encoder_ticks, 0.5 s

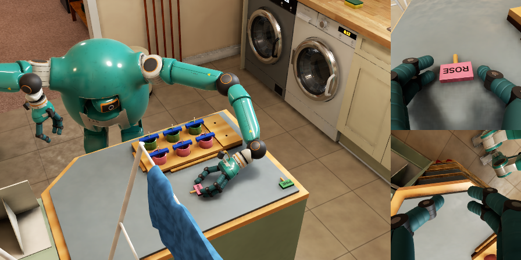R joints 139 79 -83 126 121 -87 -74, 379 -154 149, -6 6 -100, -86 50 9, 31, tips 0 -25 146, 12 24 147, -12 23 147. L joints 86 88 -80 62 -2 72 151, 588 381 32, 28 -87 -41, -96 -22 -18, 58, tips 0 38 145, 12 -37 146, -12 -37 147. Torso joints 341. Base. Camera 1636 279 1120, -78 6 -62, 9 100 -2
3633,2952,1100,3485,3422,1062,1207,31,0,-25,146,12,24,147,-12,23,147,3028,3048,1135,2756,2020,2866,3769,58,0,38,145,12,-37,146,-12,-37,147,341,0,0,2048

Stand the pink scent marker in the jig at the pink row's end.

3632,2951,1100,3484,3422,1062,1206,32,0,-25,146,12,24,147,-12,24,147,3024,3043,1135,2751,2021,2866,3765,51,0,31,145,12,-37,146,-12,-32,147,341,0,0,2048
